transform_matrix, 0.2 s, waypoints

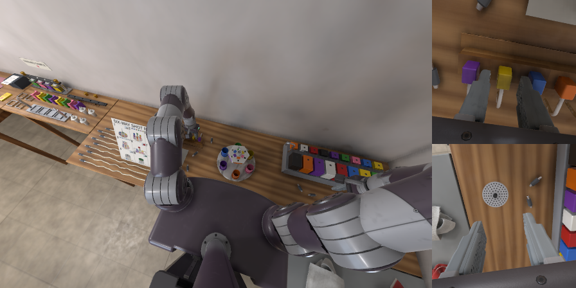R 236 -412 329, 0 0 -100, 100 8 0, 48. L 474 321 78, -1 0 -100, 0 100 0, 35. Base. Camera 6 19 920, 47 14 -87, 29 -96 0
right matrix: -0.078 0.997 0.003 0.236 0.997 0.078 0.002 -0.412 0.002 0.003 -1.000 0.329; gripper: 0.048
left matrix: -1.000 -0.002 -0.008 0.474 -0.002 1.000 -0.001 0.321 0.008 -0.001 -1.000 0.078; gripper: 0.035
base: 0.000 0.000 0.000

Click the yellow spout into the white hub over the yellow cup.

right matrix: -0.078 0.997 0.003 0.236 0.997 0.078 0.002 -0.411 0.002 0.003 -1.000 0.328
left matrix: -1.000 -0.002 -0.003 0.473 -0.002 1.000 0.000 0.321 0.003 0.000 -1.000 0.061
base: 0.001 0.000 0.000
